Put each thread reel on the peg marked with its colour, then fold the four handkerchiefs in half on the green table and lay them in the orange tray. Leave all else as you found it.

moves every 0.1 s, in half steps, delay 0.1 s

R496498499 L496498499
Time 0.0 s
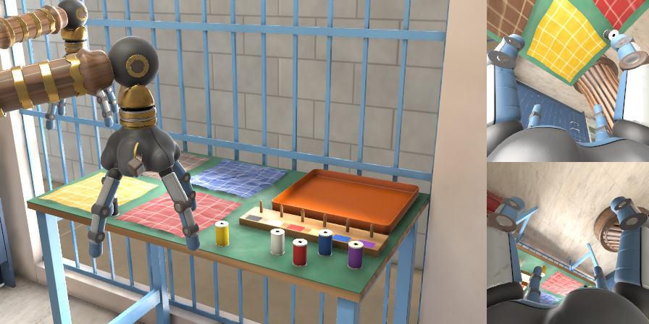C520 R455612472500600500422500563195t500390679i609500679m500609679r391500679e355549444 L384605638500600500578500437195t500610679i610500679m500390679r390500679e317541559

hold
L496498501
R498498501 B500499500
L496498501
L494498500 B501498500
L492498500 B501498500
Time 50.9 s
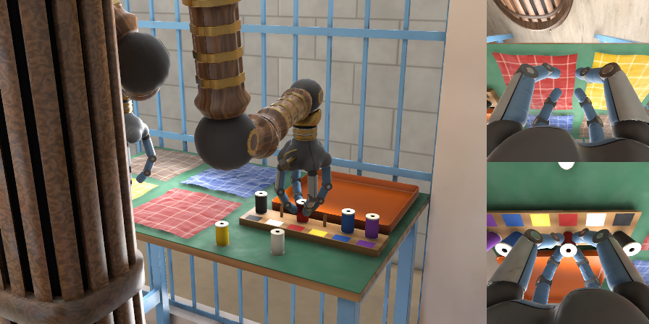C520 R535650572500600500476500597029t500476679i525500679m500525679r477500679e491576478 L420637596500600500403500476047t500533678i533500679m500467679r466500679e452546499

Rt500497500i503500500m500502500r497500500
Rt500491500i508500500m500508500r490500500
Rm500508500
Ri505500500
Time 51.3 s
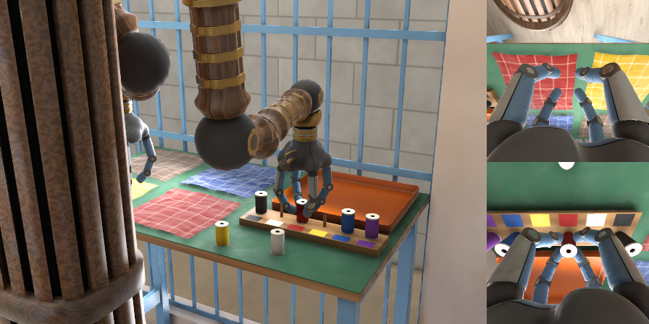C520 R535650572500600500476500597040t500470679i531500678m500529679r471500678e491576478 L420637596500600500403500476047t500533678i533500679m500467679r466500679e452546499

Rt500498500
hold
hold
R498492499
R498484499
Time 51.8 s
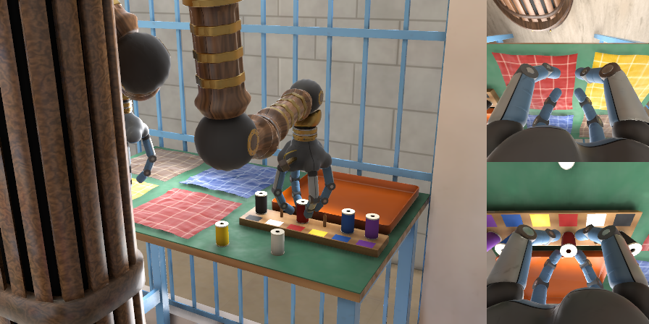C520 R535650572500600500476500597048t500467679i534500678m500534679r467500679e491576478 L420637596500600500403500476047t500533678i533500679m500467679r466500679e452546499

R498474499
R498468499
R498464501
R498464499
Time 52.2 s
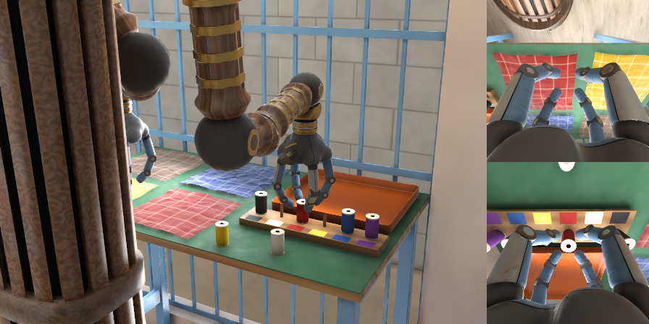C520 R535643572500600500476500597048t500467679i534500678m500534679r467500679e491576478 L420637596500600500403500476047t500533678i533500679m500467679r466500679e452546499

R494470491
R489478482
R482488474
R477494463
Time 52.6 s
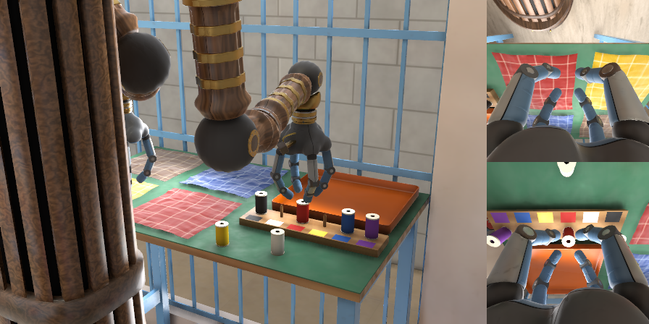C520 R534638570500600500476500597048t500467679i534500678m500534679r467500679e491576473 L420637596500600500403500476047t500533678i533500679m500467679r466500679e452546499

R473498453
R467502447e516498436
R466502443e518494431
R466500443e515492434
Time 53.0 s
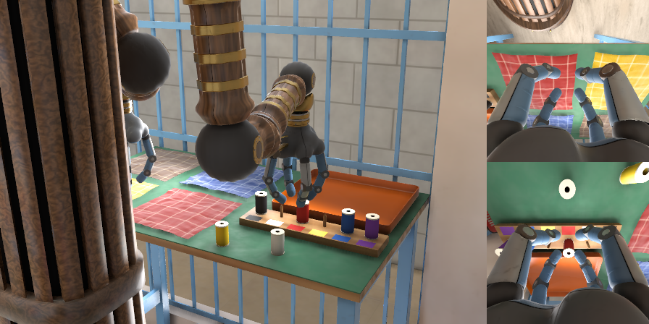C520 R527638559500600500476500597048t500467679i534500678m500534679r467500679e494576459 L420637596500600500403500476047t500533678i533500679m500467679r466500679e452546499

R466502445
R467502447
R470506452
R475512461
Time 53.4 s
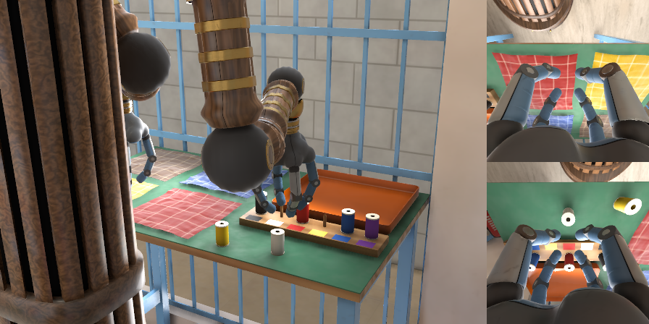C520 R520639547500600500476500597048t500467679i534500678m500534679r467500679e496573444 L420637596500600500403500476047t500533678i533500679m500467679r466500679e452546499

R479518470
R486522479
R491528490
R495532497
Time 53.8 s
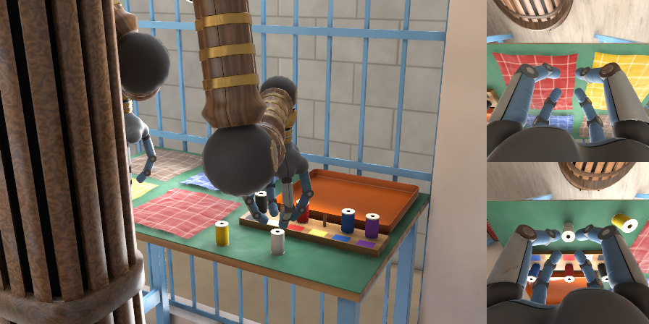C520 R517644541500600500476500597048t500467679i534500678m500534679r467500679e497572439 L420637596500600500403500476047t500533678i533500679m500467679r466500679e452546499

R498534499
R500532500
R498526499
R498520499
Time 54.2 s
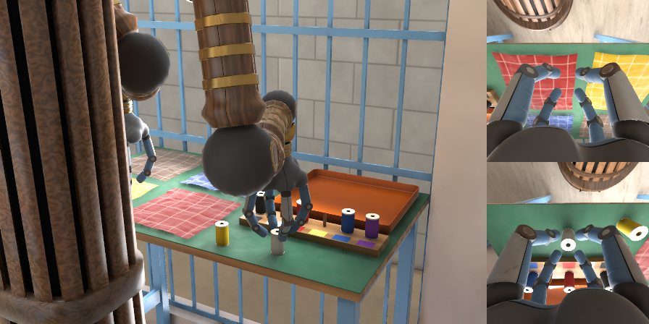C520 R517651541500600500476500597048t500467679i534500678m500534679r467500679e496572439 L420637596500600500403500476047t500533678i533500679m500467679r466500679e452546499

R498516499
R498510501
R498504501
hold
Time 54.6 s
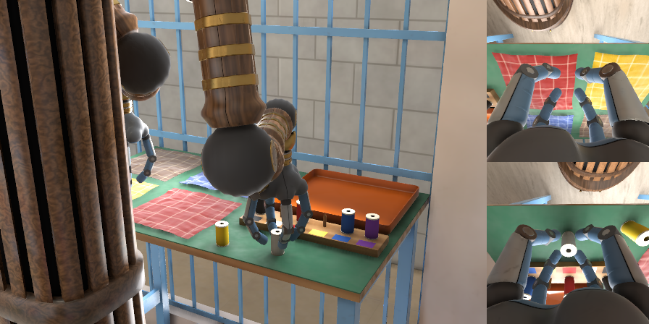C520 R517655541500600500476500597048t500467679i534500678m500534679r467500679e496572440 L420637596500600500403500476047t500533678i533500679m500467679r466500679e452546499

hold
Rt500504500i496500500m500495500r504500500
hold
Rt500504500i496500500m500495500r504500500
Rt500504500i496500500m500495500r505500500
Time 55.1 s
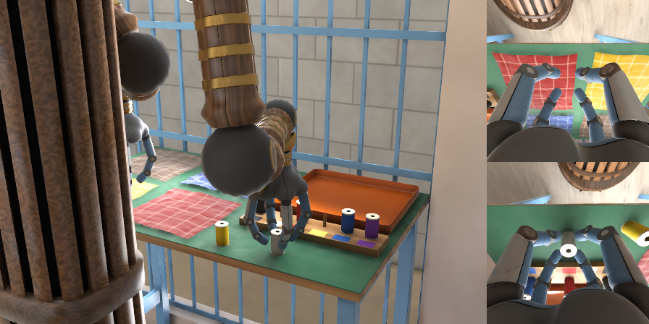C520 R517655541500600500476500597040t500470679i531500679m500530679r470500679e496572440 L420637596500600500403500476047t500533678i533500679m500467679r466500679e452546499

Rt500504500i496500500m500495500
Rt500504500i496500500m500495500r505500500
Rt500504500i496500500m500495500r505500500
Rt500504500i496500500m500495500r505500500
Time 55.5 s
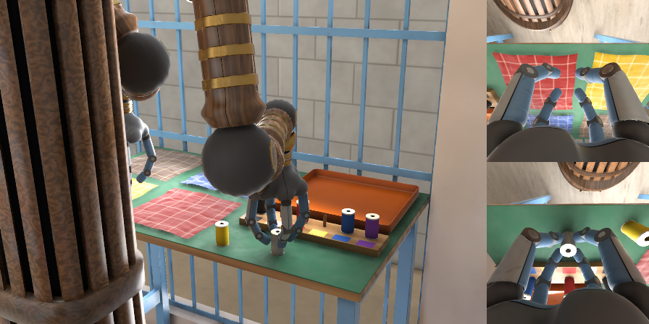C520 R517655541500600500476500597031t500475679i526500679m500525679r475500679e496572440 L420637596500600500403500476047t500533678i533500679m500467679r466500679e452546499

Rt500499500i495500500m500500499r505500500
Rt500502498i497500498m500495497r504500498
R498500499t500508496i490500495m500488494r510500494
Rt500512494i484500491m500482491r516500490
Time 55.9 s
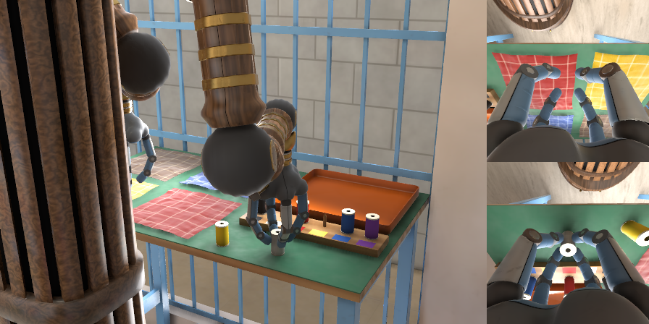C520 R517654541500600500476500597029t500476678i525500679m500524679r477500679e496572440 L420637596500600500403500476047t500533678i533500679m500467679r466500679e452546499

Rt500512494i483500491m500482491r517501490
Rr516501491
hold
hold
R498492499
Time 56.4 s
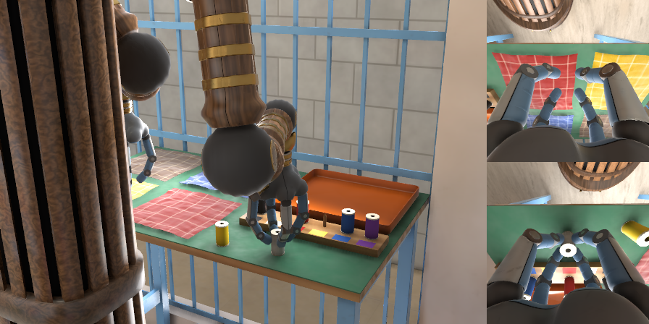C520 R517655541500600500476500597026t500477678i524500678m500522678r478499678e496572440 L420637596500600500403500476047t500533678i533500679m500467679r466500679e452546499

R498484499
R498478501
R498472501
R496462501e508500500
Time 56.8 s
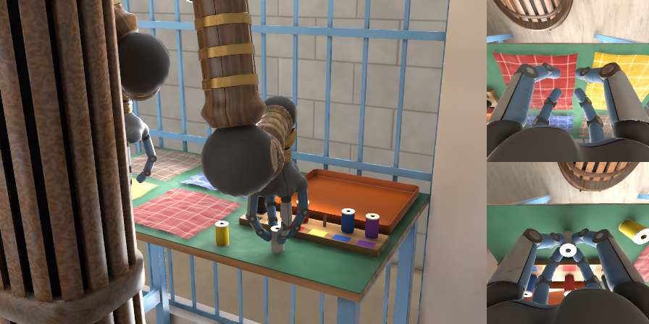C520 R517650541500600500476500597026t500477678i524500678m500522678r478499678e496572439 L420637596500600500403500476047t500533678i533500679m500467679r466500679e452546499

R498456499
R498454499
R498456501
R498462509
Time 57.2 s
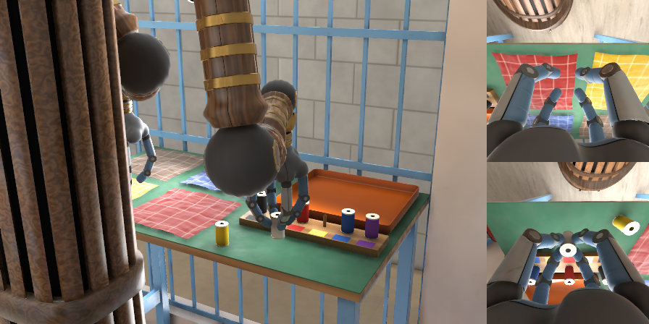C520 R517640541500600500476500597026t500477678i524500678m500522678r478499678e497572439 L421637596500600500403500476047t500533678i533500679m500467679r466500679e452546499

R499468521
R501474535
R504482545
R506490554
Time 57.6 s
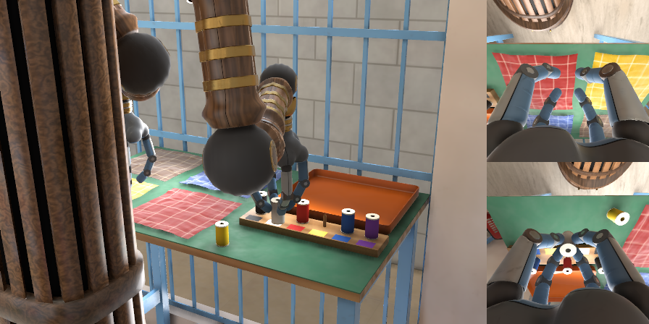C520 R518635547499600500476500597026t500477678i524500678m500522678r478499678e496574447 L420637596500600500403500476047t500533678i533500679m500467679r466500679e452547499

R505496565i483499491r516502492
R506496569
R506496569499500498500
R506496569
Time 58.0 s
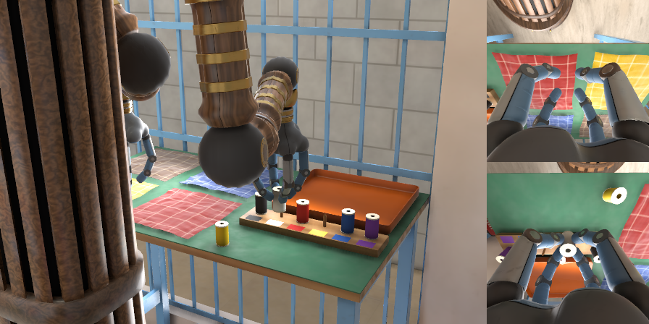C520 R520634563499600499476500597026t500477678i524500678m500522678r478500678e492576464 L420637596500600500403500476047t500533678i533500679m500467679r466500679e452546499

R506496567
R505498557
R504500546
R503504534
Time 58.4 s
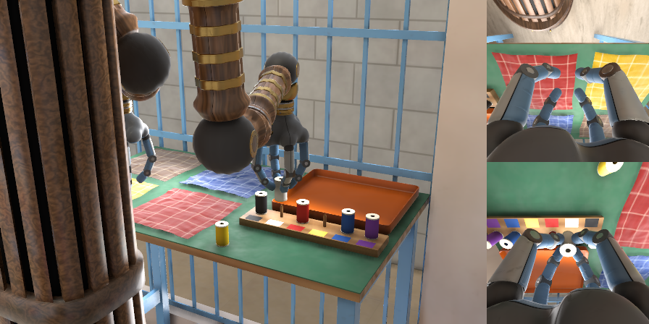C520 R521634575499600499476501597026t500477678i524500678m500522678r478500678e489576479 L420637596500600500403500476047t500533678i533500679m500467679r466500679e452546499

R502508524
R499512511
R499512502
R498512499
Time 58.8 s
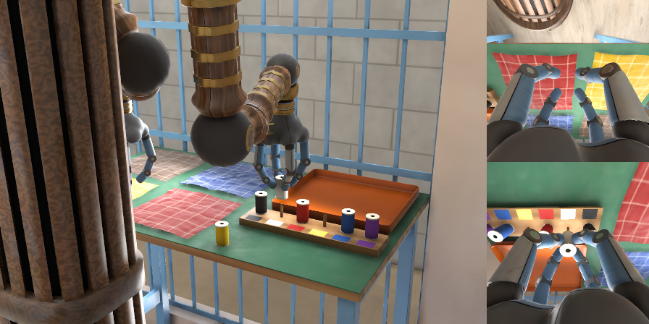C520 R522637580500600499476501597026t500477678i524500678m500522678r478500678e489576482 L420637596500600500403500476047t500533678i533500679m500467679r466500679e452546499

R498510499
hold
R499500498
hold
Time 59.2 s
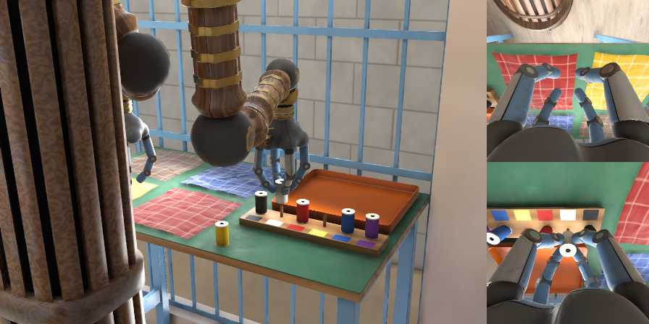C520 R522639580500600500476500597026t500477678i524500678m500522678r478500678e489576482 L420637596500600500403500476047t500533678i533500679m500467679r466500679e452546499

Ri483498491m501484492
hold
R496500499
R496504499
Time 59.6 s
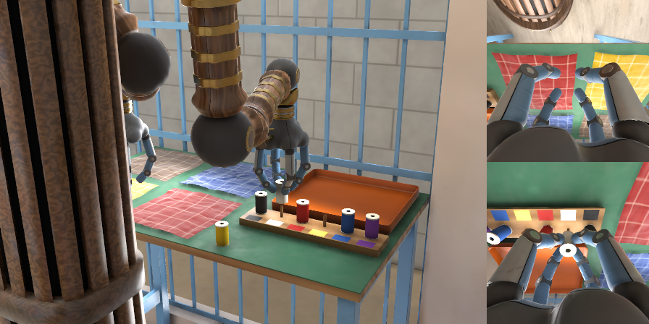C520 R522639580500600500476500597026t500477678i524499678m501522678r478500678e489576481 L420637596500600500403500476047t500533678i533500679m500467679r466500679e452546499

R498506499
R498508499
R498510499
R498510501
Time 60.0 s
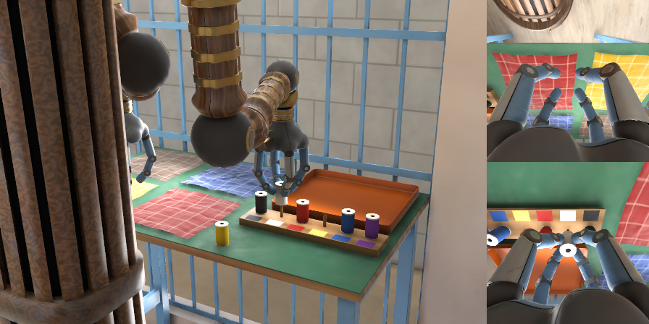C520 R522641580500600500476500597026t500477678i524499678m501522678r478500678e489576481 L420637596500600500403500476047t500533678i533500679m500467679r466500679e452546499

R498510501
R498510499
R499510498
R499512498
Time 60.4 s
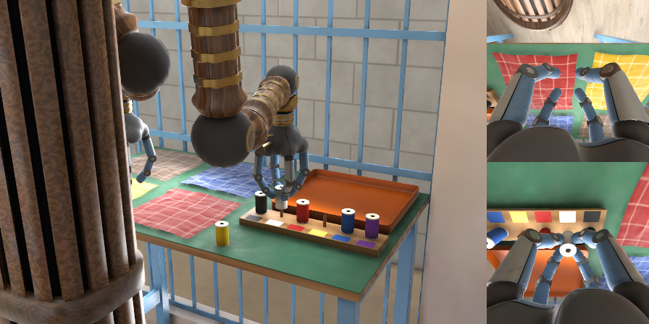C520 R522643580500600500476500597026t500477678i524499678m501522678r478500678e489576481 L420637596500600500403500476047t500533678i533500679m500467679r466500679e452546499

R498514499
R498516499
R498518499i483500490m500484492r516500491
R498516499
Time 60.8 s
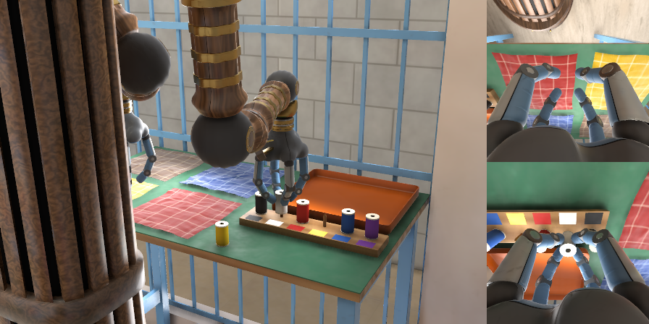C520 R522648580500600500476500597026t500477678i524499678m500522678r478500678e489576481 L420637596500600500403500476047t500533678i533500679m500467679r466500679e452546499

R498512501
R498508501
R498504499
hold
